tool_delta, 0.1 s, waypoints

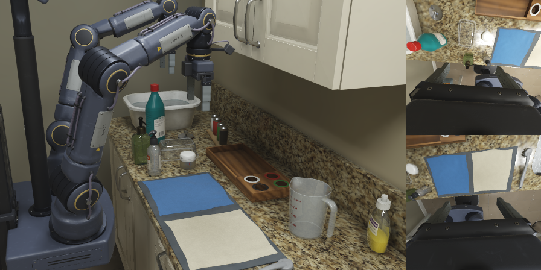R -7 338 1188, 0 100 0, 35 0 -94, 110. L -128 331 1622, 0 100 0, 35 0 -94, 110. Base. Camera 717, 1 35 94, 100 -2 0

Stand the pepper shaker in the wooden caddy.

R500500500 L485495559504508490460 B500500500
